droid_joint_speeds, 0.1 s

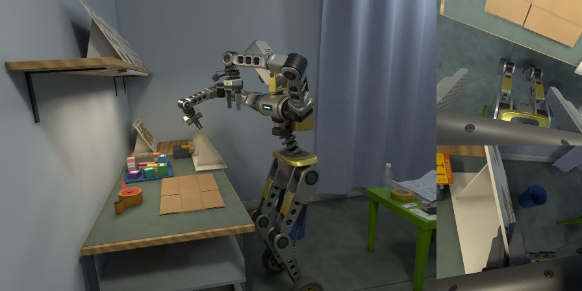R joints 119 50 -130 82 -78 113 -67, 395 -424 237, -50 -36 -79, -86 11 50, 3. L joints 146 40 -113 101 -47 98 -125, 364 175 417, 0 0 -100, 0 -100 0, 110. Torso joints 425. Base. Camera 799 1418 556, -27 -94 -23, -96 29 -6

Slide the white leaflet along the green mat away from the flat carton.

[0.05, 0.25, -0.08, -0.19, -0.31, 0.00, -0.44, 1.00, 0.00, 0.00, 0.00, 0.00, 0.00, 0.00, 0.00, 0.00, 0.000, 0.000, 0.000, 0.00]
